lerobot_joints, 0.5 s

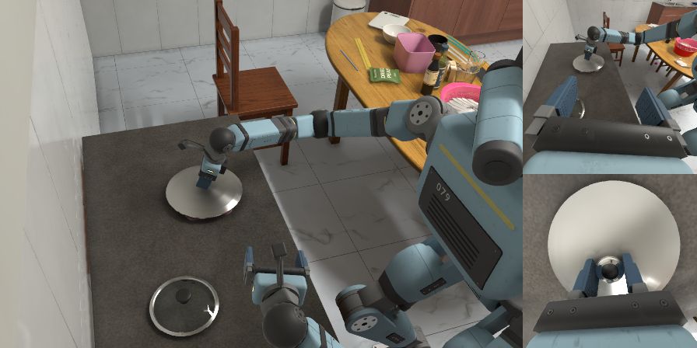R joints 35 50 -27 93 -134 90 38, 651 -507 68, 32 -11 -94, -34 -94 0, 40. L joints 54 14 -27 91 -74 82 -52, 613 44 342, -21 -95 -21, -96 25 -13, 94. Torso joints 238. Camera 843 612 1141, -24 -69 -68, -96 29 4
{"right_j1.pos": 35.4, "right_j2.pos": 50.5, "right_j3.pos": -26.7, "right_j4.pos": 93.2, "right_j5.pos": -134.1, "right_j6.pos": 89.6, "right_j7.pos": 38.4, "right_grip.pos": 43, "left_j1.pos": 54.1, "left_j2.pos": 14.2, "left_j3.pos": -26.6, "left_j4.pos": 90.7, "left_j5.pos": -73.6, "left_j6.pos": 81.6, "left_j7.pos": -51.6, "left_grip.pos": 100, "t1.pos": 237.8}

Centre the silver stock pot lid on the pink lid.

{"right_j1.pos": 35.2, "right_j2.pos": 50.5, "right_j3.pos": -26.7, "right_j4.pos": 93.1, "right_j5.pos": -134.3, "right_j6.pos": 89.1, "right_j7.pos": 38.4, "right_grip.pos": 74, "left_j1.pos": 54.1, "left_j2.pos": 14.2, "left_j3.pos": -26.6, "left_j4.pos": 90.7, "left_j5.pos": -73.6, "left_j6.pos": 81.6, "left_j7.pos": -51.6, "left_grip.pos": 100, "t1.pos": 237.8}
